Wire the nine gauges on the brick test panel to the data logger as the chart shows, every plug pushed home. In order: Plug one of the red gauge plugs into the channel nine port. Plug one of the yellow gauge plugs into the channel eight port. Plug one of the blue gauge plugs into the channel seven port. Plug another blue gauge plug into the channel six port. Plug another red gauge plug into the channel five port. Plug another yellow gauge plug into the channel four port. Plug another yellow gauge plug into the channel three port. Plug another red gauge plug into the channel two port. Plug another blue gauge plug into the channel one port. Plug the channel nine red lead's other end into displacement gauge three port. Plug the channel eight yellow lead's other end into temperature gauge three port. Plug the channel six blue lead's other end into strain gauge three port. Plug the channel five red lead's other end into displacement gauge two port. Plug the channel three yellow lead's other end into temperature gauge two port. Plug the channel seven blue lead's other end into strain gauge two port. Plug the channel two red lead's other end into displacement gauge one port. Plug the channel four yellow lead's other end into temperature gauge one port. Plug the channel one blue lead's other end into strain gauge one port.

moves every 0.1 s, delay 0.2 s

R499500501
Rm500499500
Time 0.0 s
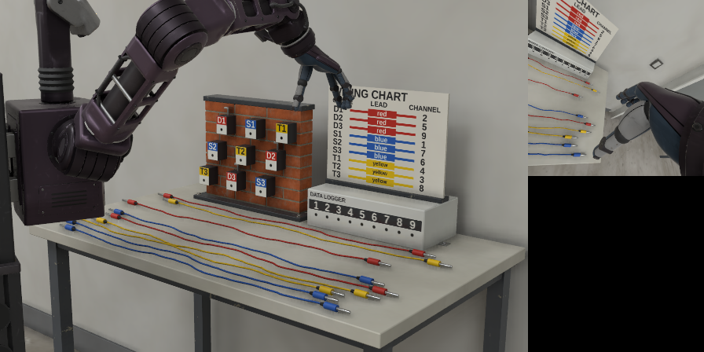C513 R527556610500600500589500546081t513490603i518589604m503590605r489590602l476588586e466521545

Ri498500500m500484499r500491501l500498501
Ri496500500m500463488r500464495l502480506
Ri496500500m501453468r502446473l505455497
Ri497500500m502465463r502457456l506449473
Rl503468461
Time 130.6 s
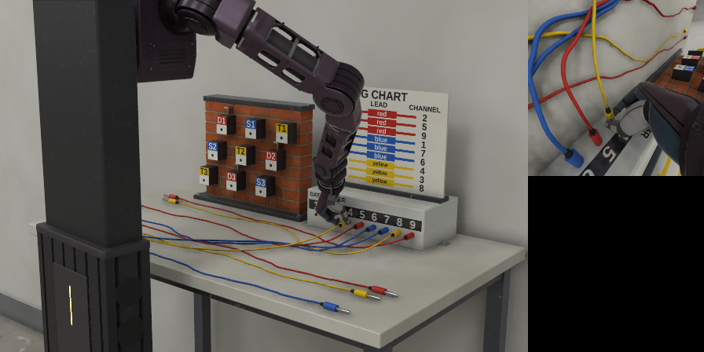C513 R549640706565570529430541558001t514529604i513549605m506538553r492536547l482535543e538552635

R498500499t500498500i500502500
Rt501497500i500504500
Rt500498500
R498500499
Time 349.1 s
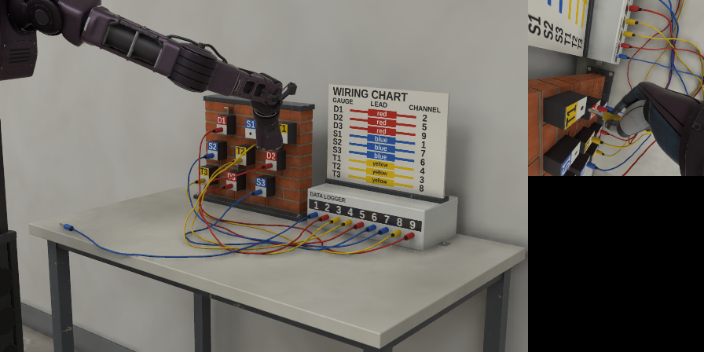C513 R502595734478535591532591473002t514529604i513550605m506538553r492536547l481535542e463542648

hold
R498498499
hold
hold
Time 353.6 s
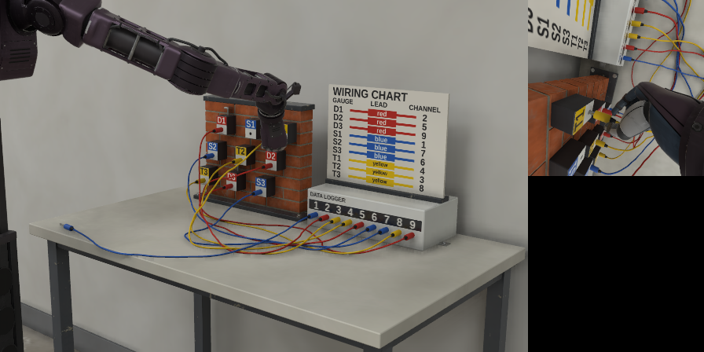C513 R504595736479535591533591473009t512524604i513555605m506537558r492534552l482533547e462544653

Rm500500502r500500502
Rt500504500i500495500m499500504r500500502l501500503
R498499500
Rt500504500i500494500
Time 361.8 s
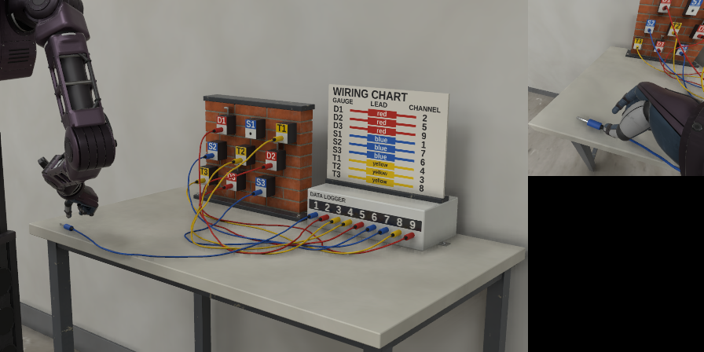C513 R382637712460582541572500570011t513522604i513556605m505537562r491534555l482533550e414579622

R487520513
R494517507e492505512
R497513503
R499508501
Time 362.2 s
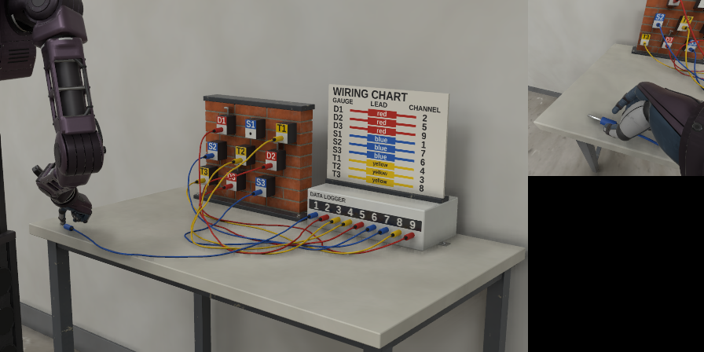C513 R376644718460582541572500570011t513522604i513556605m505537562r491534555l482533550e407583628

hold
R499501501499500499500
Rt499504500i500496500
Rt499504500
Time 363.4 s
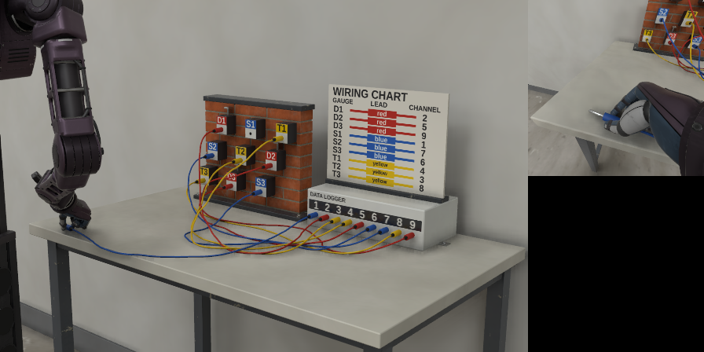C513 R375648718460582541572500570004t514527605i513550606m505537562r491534555l482533550e406584630

Rt500512496i502489496m500500497r500500498l501500498
Rt499508498i501493498r500500498
Rt500506498i501494498m500500497r500500498l500500498
Rr500500498l500500498
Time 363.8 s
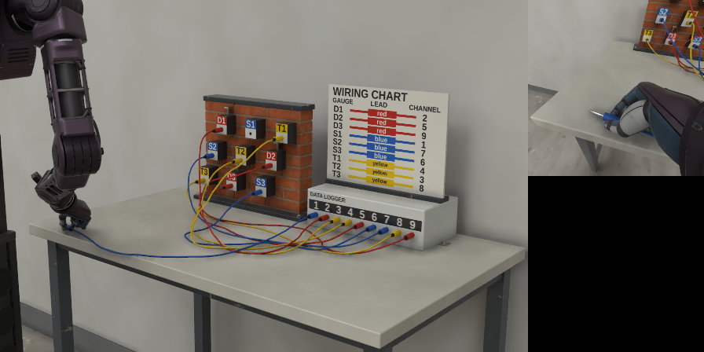C513 R375648718460582541572500570002t514528604i514549605m505537559r492534553l483533548e405584630

Rt500508498i501492498m500500497r500500498
Rt500507498i501494498r500501498l500501499
R500497501t500510497i501491497l500501499
R500492501t500509497m500501499r500501498l500501499
R501483501500503503500m500501499l500501499
R504474501500509509500l500501499
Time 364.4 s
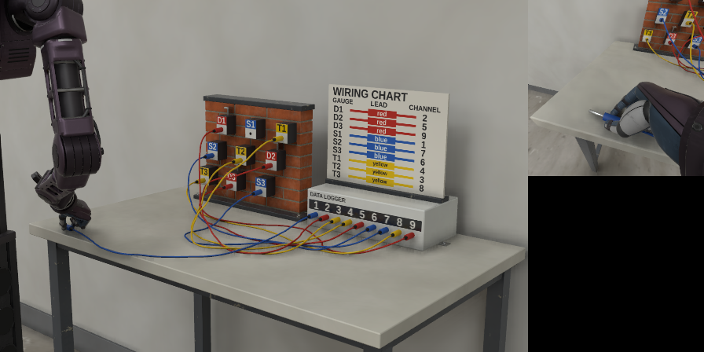C513 R375647718460582541572500570003t514528604i513550605m506537555r492535549l482534545e406584630

R511465502500513513500m500500499r500501499l500501499
R519458504500516515500t501510497i502490497e516493490
R529454506500516515500t501512496i502488496l500500499
R539453508499516515500t501514496i502487495
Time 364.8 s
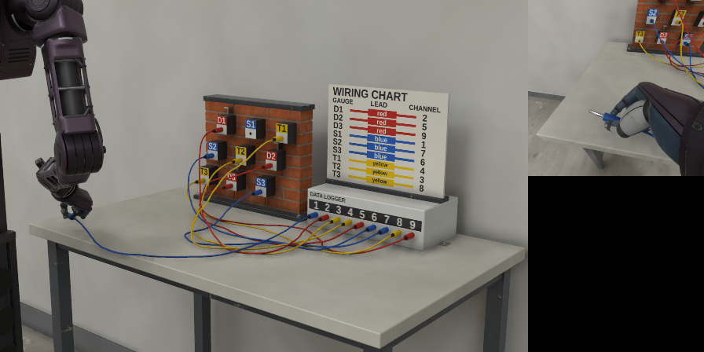C513 R377638718457578545578507563003t513528604i513550605m506538554r492535548l482535544e408582627

R548455510499516516500t501516495i502485494
R553459511500516516500t502518494i503483493e537486502
R556463512500516515500t502520493i503482492m500500499e539484504
R558467512500516515500e539482506
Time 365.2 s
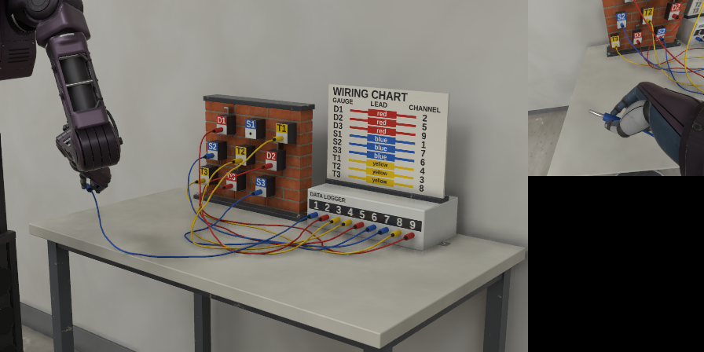C513 R391620721452570553586525545003t513528604i513549605m506538553r492536547l481535543e418579625

R559471513499516515500t502519493e537480507
R561475514499516515500t505518493i496481491e535479508
R563477515500516515500t509516493i494481490e533478510
R564479515500516515500t512515493e531478511
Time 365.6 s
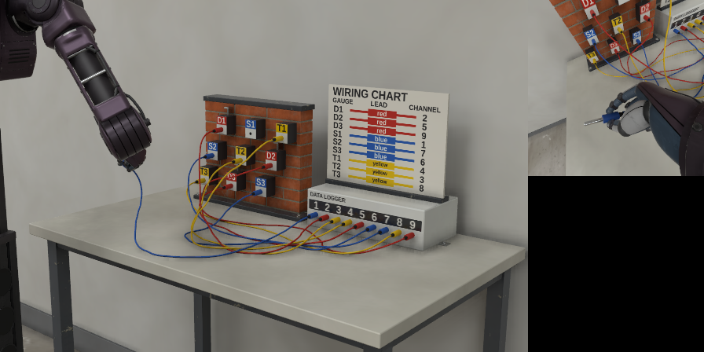C513 R413607726451560563586543526000t509532604i523547605m506538552r492536547l481535543e433572627

R563481516499516514500t513518493i501482492e527480513
R564484517499516514500t509520492i502484493e523483516
R564487519499517515500t503520492e520487520
R564489520500517515500t498519493i502483493
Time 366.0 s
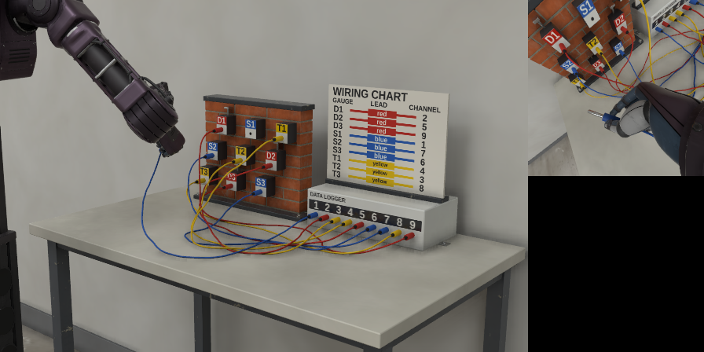C513 R438598733454551573579560508002t516528604i514548605m506538552r492536547l481535543e444564632

R560492520500516515500i498480491
R553495520499516515500t501519493i495479490
R544499519499516515500t506518493i497479490
R534502518499517515500i502482492
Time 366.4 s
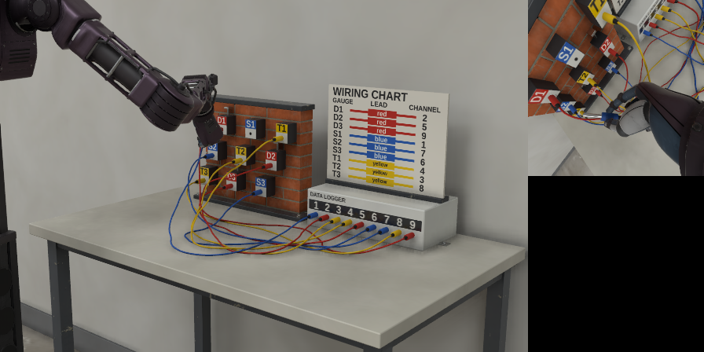C513 R463594741461543582565575491001t514530604i521549606m506538552r492536547l481535543e451560641

R525504515499517515500
R516504512499517515500i503484493
R509503508500513511500t499519493
R503501504500507506500
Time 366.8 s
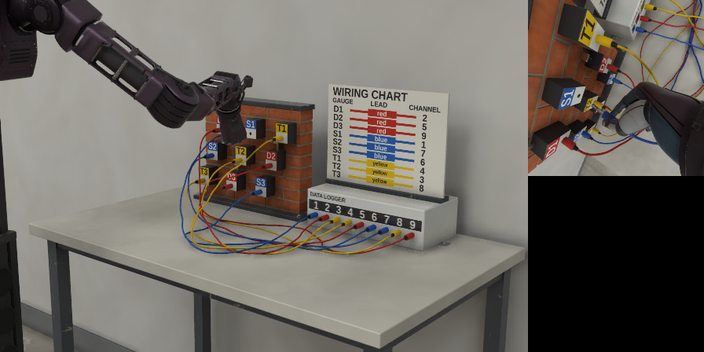C513 R478594749471537588545587478001t519529604i513548605m506538552r492536547l481535543e452561653

R500500501t497512496i502488496r500500499
Rt496507498i501492497
Rt496507498
hold
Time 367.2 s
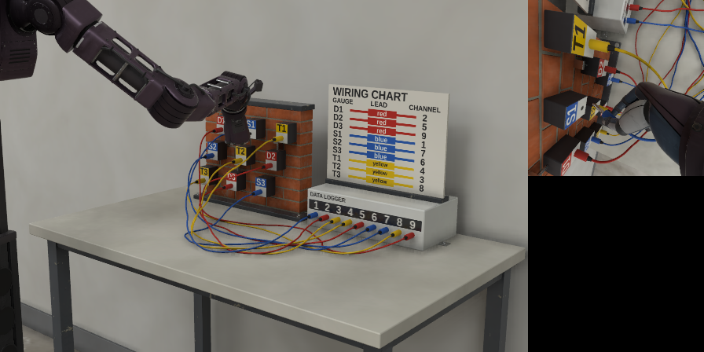C513 R481595751478535591532591473001t519530604i513549605m506538552r492536547l481535543e451561657

hold
R498499500
R498498499
hold
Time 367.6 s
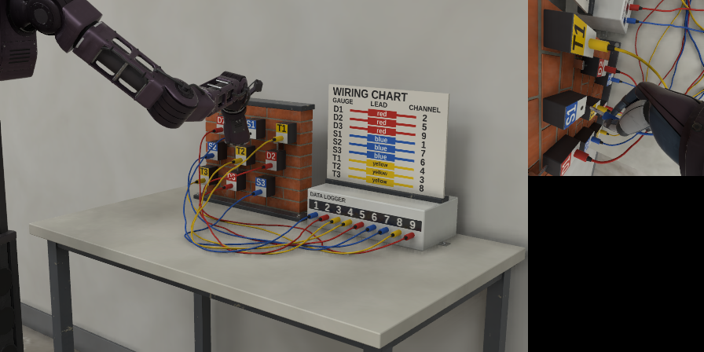C513 R481595751478535591532591473002t515529605i513550605m506538552r492536547l481535543e451561657

hold
hold
hold
R501499502500496500500
R503499503501492500500
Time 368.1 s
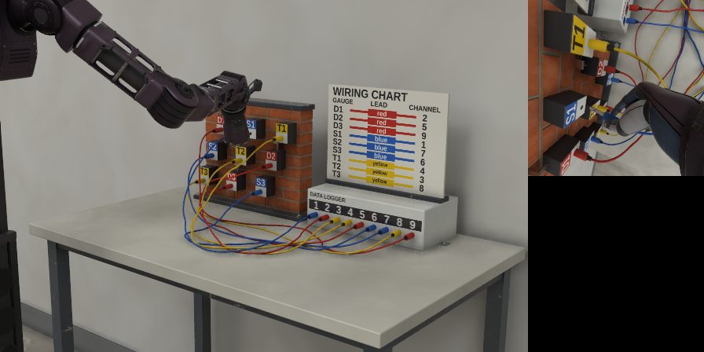C513 R481595751478535591532591473002t515529605i513550605m506538552r492536547l481535543e451561657

R505499504501489500500
R505499504501489499500
R504498504500493499500
R502499504
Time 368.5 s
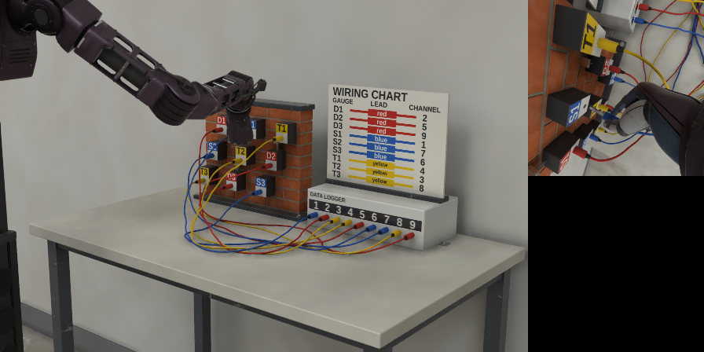C513 R482595752468534588535591477002t515529605i513550605m506538552r492536547l481535543e452560659

R501499503
R501499503t499508497i502491497
R501500502
R501500503
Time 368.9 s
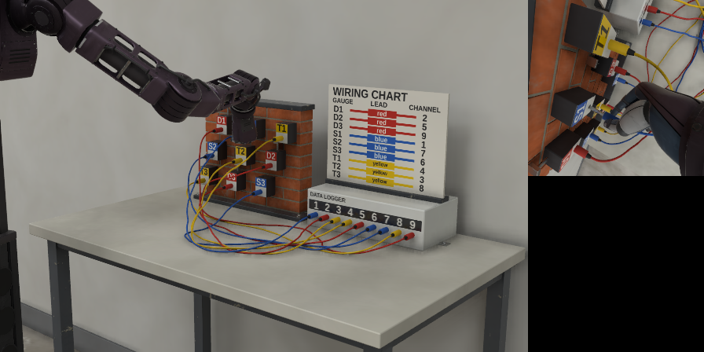C513 R483594753465535587537591479003t515529605i513550605m506538552r492536547l481535543e452559662

R502499503
R502498503
R500499502
R499499501
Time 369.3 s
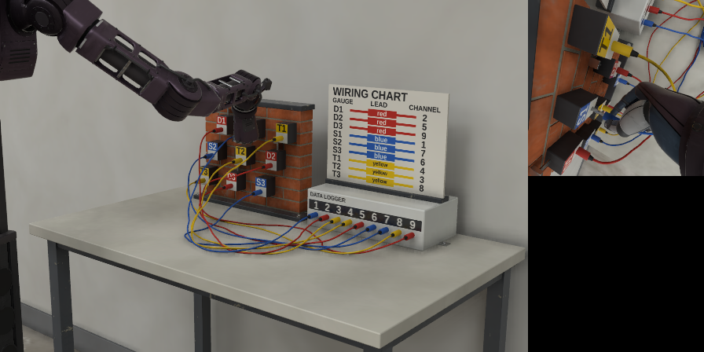C513 R484595754465535587536591479003t514528604i514550605m506538552r492536547l481535543e452558664

hold
hold
hold
R501499502t500511497i501488496
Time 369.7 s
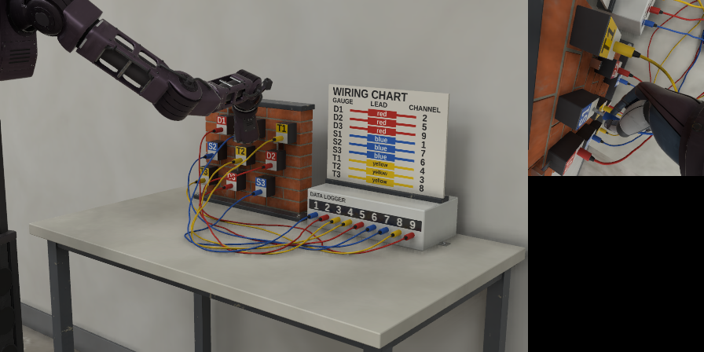C513 R484595755465535587536591479003t514529604i514550605m506538552r492536547l481535543e452558665

R503499504500499500500
R504499506t500511496i502487495
R503499506t501513496i503486495
R503498507t502515494i503483493
R504499507t503518493i503481492
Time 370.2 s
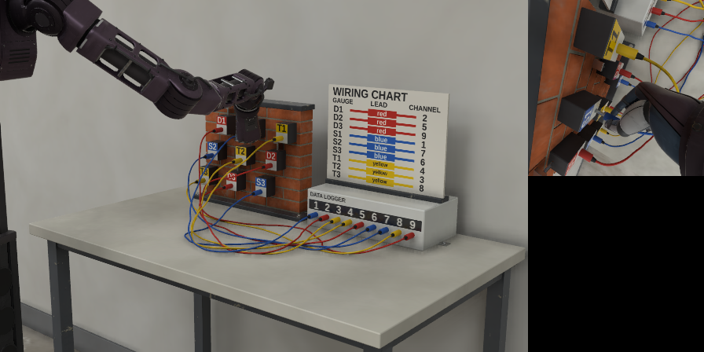C513 R485594756464535587537591479002t513529604i513550605m506538552r492536547l481535543e452557667

Rt503520492i503479491
Rt504522491i504476489
Rt505524489i503474486
R499499503
